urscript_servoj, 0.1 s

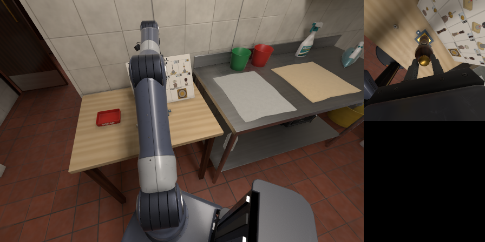R joints 62 56 29 0 95 103, 353 -550 283, 0 0 -100, 25 -97 0, 34. Torso joints 522. Camera -32 79 745, 23 -62 -75, -93 -35 0
servoj([1.0818, 0.9734, 0.5066, 0.0020, 1.6553, 1.8022])
rq_move(177)
set_torso([0.522])

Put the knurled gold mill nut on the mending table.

servoj([1.0807, 0.9736, 0.5054, -0.0006, 1.6568, 2.2741])
